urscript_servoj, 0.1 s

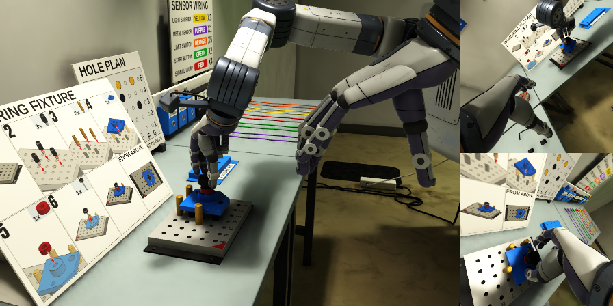R joints 100 2 -109 79 84 -105 146, 560 -25 103, 0 0 -100, 29 -96 0, 56, tips 15 11 124, 24 82 125, 7 82 126, -10 41 65, -21 39 59. L joints 45 101 -26 128 107 -63 4, 398 338 252, 0 0 -100, -87 50 0, 96, tips 15 12 123, 21 -106 124, 4 -106 125, -13 -107 122, -28 -104 102. Torso joints 679. Base. Camera 574 743 415, -7 -94 -33, -100 8 -1
servoj([1.7475, 0.0389, -1.9095, 1.3798, 1.4615, -1.8278, 2.5563]) # right
rq_move(106) # right
set_thumb([0.015, 0.011, 0.124]) # right
set_index([0.024, 0.082, 0.125]) # right
set_middle([0.007, 0.082, 0.126]) # right
set_ring([-0.010, 0.041, 0.065]) # right
set_little([-0.021, 0.039, 0.059]) # right
servoj([0.7867, 1.7715, -0.4514, 2.2396, 1.8609, -1.0992, 0.0666]) # left
rq_move(0) # left
set_thumb([0.015, 0.012, 0.123]) # left
set_index([0.021, -0.106, 0.124]) # left
set_middle([0.004, -0.106, 0.125]) # left
set_ring([-0.013, -0.107, 0.122]) # left
set_little([-0.028, -0.104, 0.102]) # left
set_torso([0.679])
set_base([0.000, 0.000, 0.0000])

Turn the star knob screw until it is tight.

servoj([1.7985, 0.0769, -1.8841, 1.4940, 1.4670, -1.8394, 2.5412]) # right
set_index([0.024, 0.082, 0.126]) # right
set_middle([0.007, 0.083, 0.125]) # right
set_ring([-0.010, 0.040, 0.066]) # right
set_little([-0.021, 0.039, 0.060]) # right
servoj([0.7876, 1.7743, -0.4541, 2.2423, 1.8610, -1.0956, 0.0668]) # left
